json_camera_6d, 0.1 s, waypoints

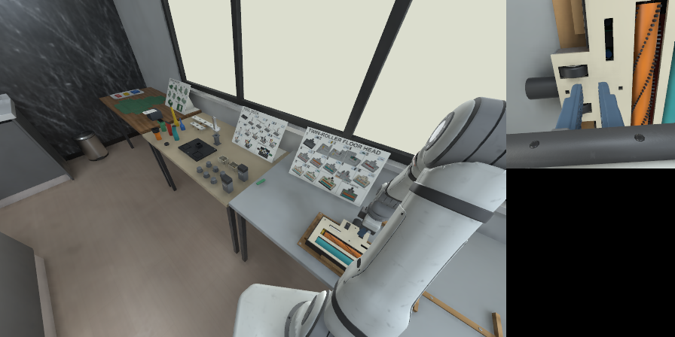R 441 253 683, 0 75 67, -67 50 -55, 17. Base. Camera 735, 0 -75 -66
{"arm": {"position": [0.441, 0.253, 0.683], "rotation": [0.743, 0.444, -0.501, -0.669, 0.495, -0.554], "gripper": 0.017}, "base": [0.000, 0.000, 0.000]}

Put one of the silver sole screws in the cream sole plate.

{"arm": {"position": [0.505, 0.228, 0.725], "rotation": [0.744, 0.441, -0.502, -0.668, 0.493, -0.557], "gripper": 0.017}, "base": [0.001, 0.000, 0.000]}
